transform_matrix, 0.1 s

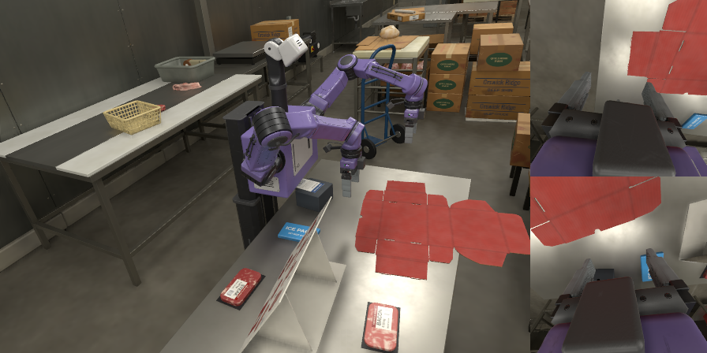R 346 -95 178, 0 0 -100, 0 -100 0, 94. L 482 314 206, 0 0 -100, 0 -100 0, 94. Base. Camera 658 -1201 883, -45 75 -49, 89 45 -12
right matrix: 1.000 0.001 -0.001 0.346 0.001 -1.000 0.000 -0.095 -0.001 0.000 -1.000 0.178; gripper: 0.094
left matrix: 1.000 0.000 0.000 0.482 0.000 -1.000 -0.001 0.314 0.000 0.001 -1.000 0.206; gripper: 0.094
base: 0.000 0.000 0.000

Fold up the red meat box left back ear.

right matrix: 1.000 0.000 0.000 0.346 0.000 -1.000 0.000 -0.095 0.000 0.000 -1.000 0.178
left matrix: 1.000 0.001 0.001 0.482 0.001 -1.000 0.000 0.314 0.001 0.000 -1.000 0.205
base: 0.010 0.000 0.029
